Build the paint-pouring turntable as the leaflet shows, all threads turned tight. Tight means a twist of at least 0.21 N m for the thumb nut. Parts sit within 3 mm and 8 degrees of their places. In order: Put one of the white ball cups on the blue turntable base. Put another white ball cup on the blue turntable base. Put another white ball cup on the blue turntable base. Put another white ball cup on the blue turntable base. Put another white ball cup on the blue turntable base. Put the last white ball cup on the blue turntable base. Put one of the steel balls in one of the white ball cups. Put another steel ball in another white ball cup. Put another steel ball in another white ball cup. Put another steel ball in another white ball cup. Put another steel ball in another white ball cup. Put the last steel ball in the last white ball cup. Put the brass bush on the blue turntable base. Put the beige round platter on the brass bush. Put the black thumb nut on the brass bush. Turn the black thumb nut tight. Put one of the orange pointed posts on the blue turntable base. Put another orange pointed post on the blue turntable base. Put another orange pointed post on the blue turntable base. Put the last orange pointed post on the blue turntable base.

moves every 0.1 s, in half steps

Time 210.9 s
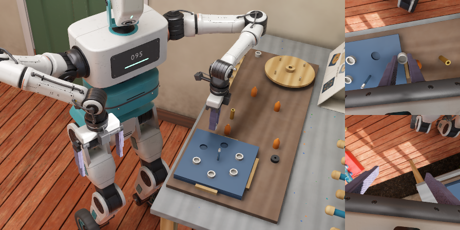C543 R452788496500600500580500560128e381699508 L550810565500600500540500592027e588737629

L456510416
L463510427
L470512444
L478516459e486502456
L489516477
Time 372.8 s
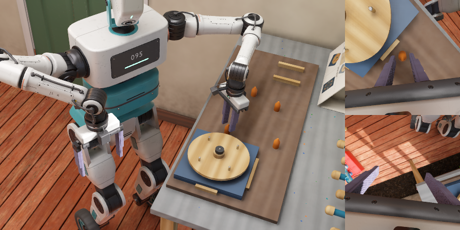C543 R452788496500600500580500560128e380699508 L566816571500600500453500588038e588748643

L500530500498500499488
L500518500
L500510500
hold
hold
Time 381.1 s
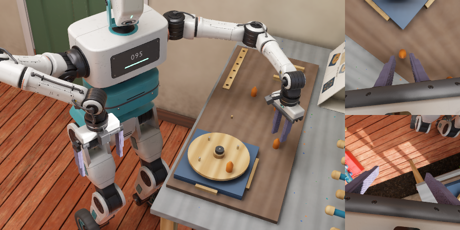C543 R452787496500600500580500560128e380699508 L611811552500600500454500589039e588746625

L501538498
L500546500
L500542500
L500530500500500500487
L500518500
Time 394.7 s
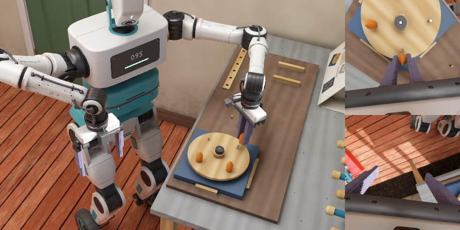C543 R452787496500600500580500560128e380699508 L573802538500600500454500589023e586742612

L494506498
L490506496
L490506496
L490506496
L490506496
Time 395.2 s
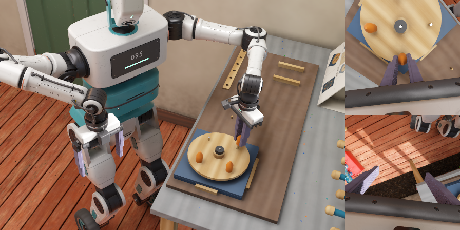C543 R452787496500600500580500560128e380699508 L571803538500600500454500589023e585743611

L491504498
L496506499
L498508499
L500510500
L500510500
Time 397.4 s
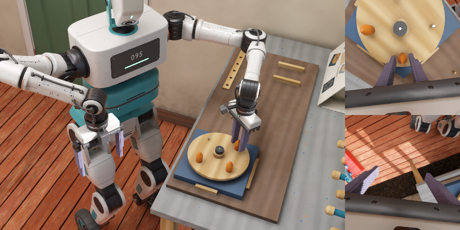C543 R452787496500600500580500560128e380699508 L570808537500600500454500589036e585745611

L500456500
L502434504
L505420515500500500503
L515428543e508462536
L526448573e516478570
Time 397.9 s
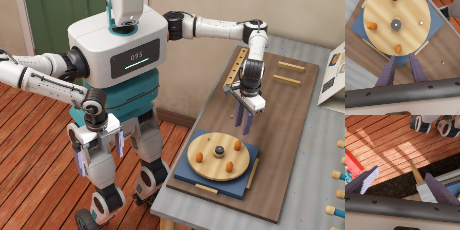C543 R451788496500600500580500560128e380699508 L572790544501600500454501589039e586737615

L531480594e517498592
L533508601
L533524601
L535526600
L535526600
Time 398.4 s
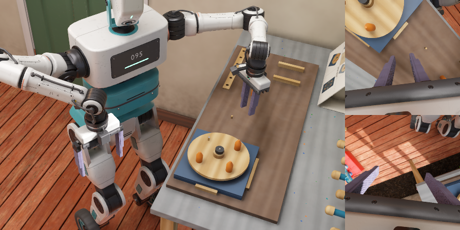C543 R452788496500600500580500560128e380699508 L581792568500600499454501589039e588740642

L533526601
L532528600
L533528599
L535526600
L535526600
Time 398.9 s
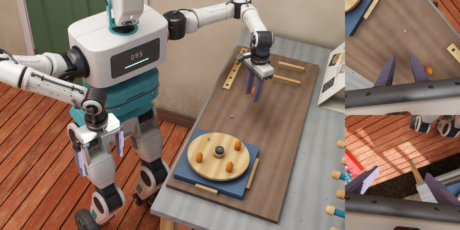C543 R452787496500600500580500560128e380699508 L591800598500600499454501589039e580743670

L535526600
L533526599
L531524592e449500564
L528522580e455502551
L523520565e464502538
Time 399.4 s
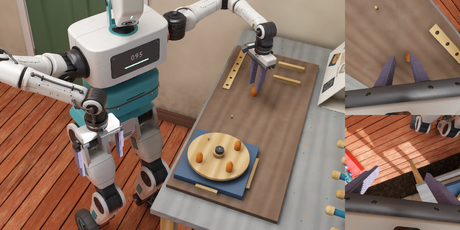C543 R452787496500600500580500560128e380699508 L599807623500600500454500589039e566743689

L516518549e473502527
L509516529
L505514512
L502508504
L502502501
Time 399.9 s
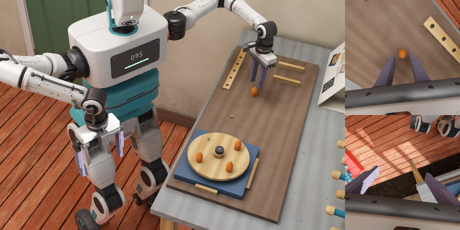C543 R452788496500600500580500560128e380699508 L601810629500600500454500589039e561743693

hold
hold
L500510500
L500524500
L501538498
L500546500
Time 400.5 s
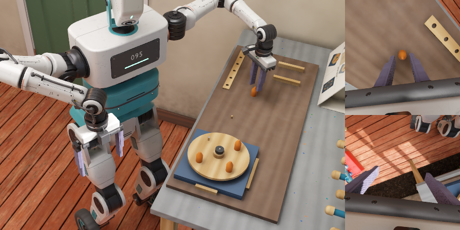C543 R452787496500600500580500560128e380699508 L601815629500600500454500589039e562742693

L500542500
L500530500500500500487
L500518500
L500508500
hold
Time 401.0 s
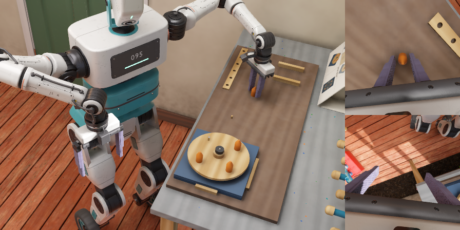C543 R452787496500600500580500560128e380699508 L601822628500600500454500589038e563742692

hold
L500500500500500500488
hold
hold
L498492496
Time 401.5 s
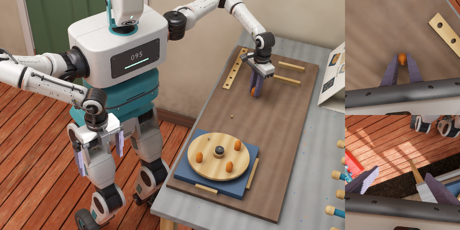C543 R452787496500600500580500560128e380699508 L601822629500600500454500589023e563742692

L492482488
L480478469
L466478448
L453478429
L444478416
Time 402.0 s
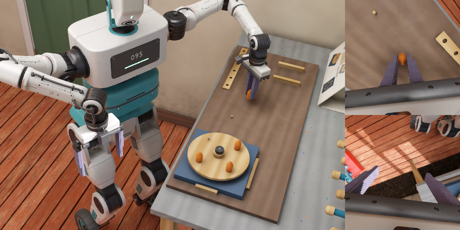C543 R452787496500600500580500560128e380699508 L592816615500600500454500589023e567742688

L439478412
L438476410
L439476409
L439478409e550502416
L440478410e546496405
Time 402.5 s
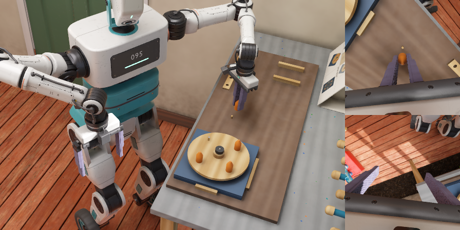C543 R452787496500600500580500560128e381699508 L577811593500600500454500589023e581744668

L440478410e539492398
Re502498501 L440476410e530492393
L440476410e521490391
L439478412
L439476412
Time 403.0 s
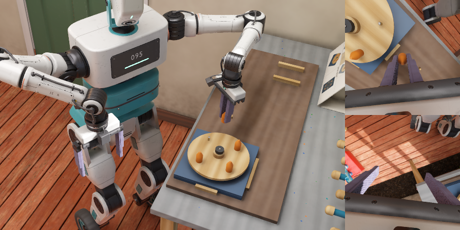C543 R452788496500600500580500560128e381698508 L561804569500600501454500589023e589742638

L445478417
L452484428
L462490443
L472496456
L483504474
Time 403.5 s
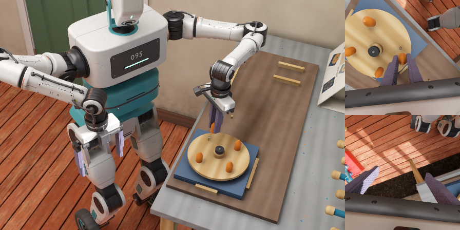C543 R452787496500600500580500560128e381698508 L549800551500600500454500589023e586740615

L494510489
hold
hold
hold
hold
L496502499
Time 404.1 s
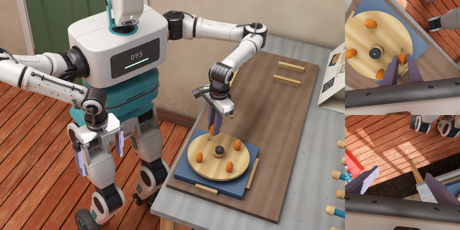C543 R452787496500600500580500560128e381698508 L548802549500600500454500589023e586740614

L493506496
L490506496
L490506496
L491506495
L491506495
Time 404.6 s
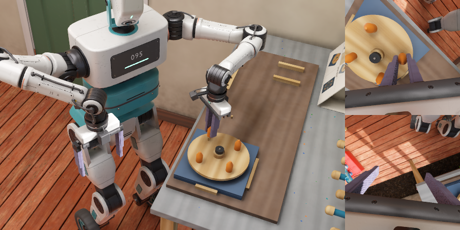C543 R452787496500600500580500560128e381698508 L545803548500600500454500589023e585741612

L494506498
L498506499
L500508500
L500510500
L500510500
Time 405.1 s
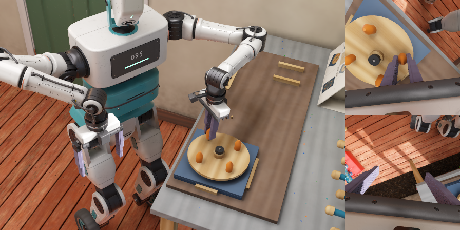C543 R452787496500600500580500560128e381698508 L545806548500600500454500589023e585742611

L500510500
L500512500
L500512500
L500512500
L500510500
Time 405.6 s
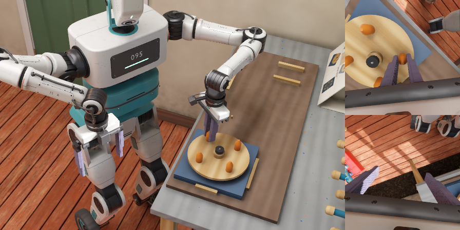C543 R452787496500600500580500560128e381698508 L545809548500600500454500589023e585744611

L500508500
hold
hold
L500502500500500500513
L500500500e500494497
Le500494497
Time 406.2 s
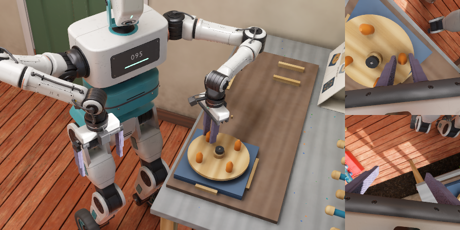C543 R452787496500600500580500560128e381698508 L545809548500600500454500589035e585744611

hold
hold
L500498500
L500496500
L500492500
L500478500
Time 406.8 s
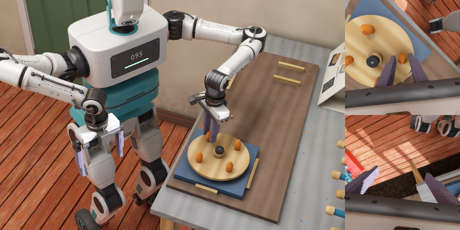C543 R452787496500600500580500560128e381698508 L545808548500600500454500589036e585743611

L500462500
L502444504
L503432508500500500506
L514430526
L524434545
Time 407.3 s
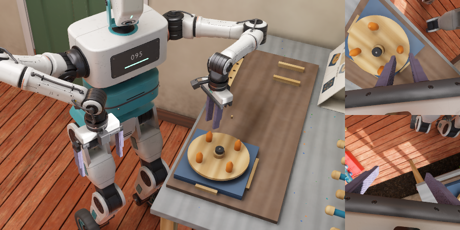C543 R452788496500600500580500560128e381698508 L547791552500600499454501589036e586736614

L531448562
L534462570
L534470573
L533474569e502490574
L528480559
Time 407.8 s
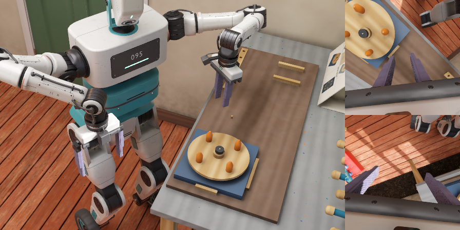C543 R452788496500600500580500560128e381698508 L556782570500600499454501589042e588734634

L523486547
L518496531
L510504519
L505506510
hold
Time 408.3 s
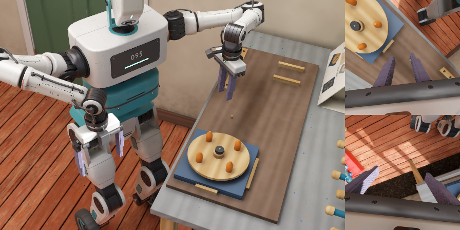C543 R452787496500600500580500560128e381698508 L559781577500600499454500589042e588734644

hold
hold
hold
hold
hold
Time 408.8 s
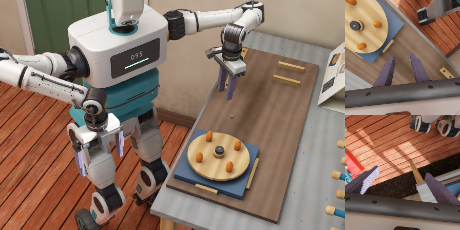C543 R452787496500600500580500560128e381698508 L559781577500600500454500589042e588734643

hold
hold
hold
hold
hold
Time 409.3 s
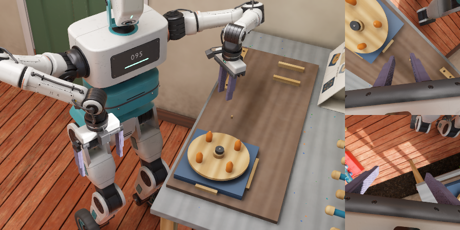C543 R452787496500600500580500560128e381698508 L559781577500600500454500589042e588734643

done
